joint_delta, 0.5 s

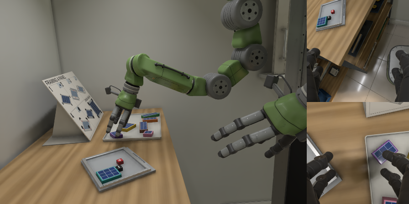R joints 8 -14 56 73 30 -111 141, 565 -287 72, 38 -15 -91, -40 -92 -1, 85, tips 18 -51 147, 18 51 147, -18 51 146, -18 -51 146. L joints 33 -42 50 115 162 159 108, 350 165 140, 33 -62 -71, -94 -17 -28, 126, tips 18 74 147, 18 -74 147, -18 -74 147, -18 74 147. Torso joints 733. Base. Camera 665 527 350, -29 -93 -23, -95 31 -5

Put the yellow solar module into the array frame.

R623482484527448537519501i500500500m500500500r500500500 L499494510494503495503500 B500500500
